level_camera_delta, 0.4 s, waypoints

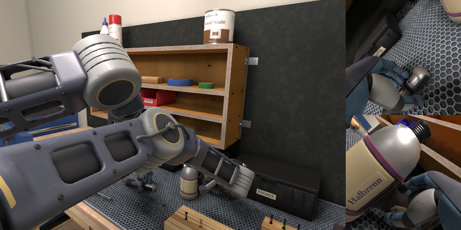R 120 393 713, -17 82 55, -25 -57 78, 40, tips 13 11 104, 18 60 105, 4 67 105, -11 68 102. L -92 420 696, 0 100 0, -37 0 -93, 36, tips 13 -15 104, 18 -63 105, 3 -63 105, -10 -64 102. Camera 439, 1 22 98, 100 -3 0

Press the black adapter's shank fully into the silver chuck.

R501500499500501500485t504518497i499489498m500493499r500498500 L485499506500500500499t500500500i500500500m500500500r500500500
